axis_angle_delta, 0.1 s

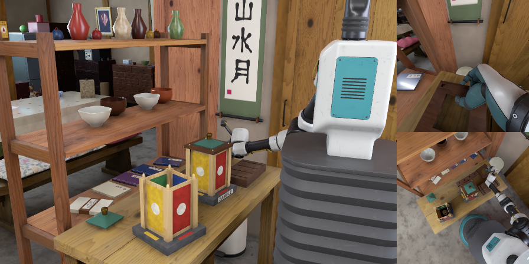R 486 -613 43, 63 -13 -76, -20 -98 0, 18, tips 13 21 125, 15 66 125, 7 44 65, -9 41 58, -21 40 52. Base. Camera 85 1040 640, 29 -92 -27, -95 -31 1

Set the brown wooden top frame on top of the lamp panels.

position: -0.9 1.7 4.9; rotation: -0.18 -0.95 -0.27 1.8; gripper: 0.3; thumb: 0.3 1.2 -0.2; index: 0.1 -1.0 -0.2; middle: 0.0 0.1 -0.2; ring: -0.1 0.1 -0.1; little: 0.0 0.1 -0.1
base: 0.0 0.0 0.0
